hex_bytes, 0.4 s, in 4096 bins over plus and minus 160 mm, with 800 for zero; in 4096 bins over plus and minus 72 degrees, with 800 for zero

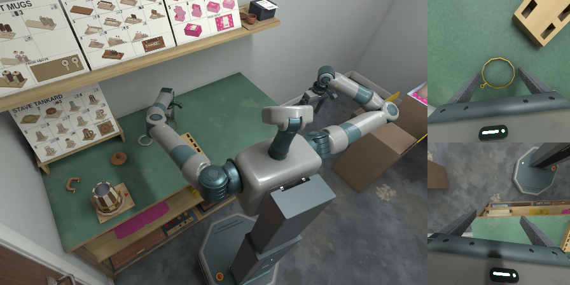R 564 931 963, 0 100 0, -91 0 -41, 128. L -217 1206 1103, 0 100 0, -15 0 -99, 112. Base. Camera 1226, 4 78 62, 100 -6 0

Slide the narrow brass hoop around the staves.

8008008008008008000007F580680E8008008001F7800800800
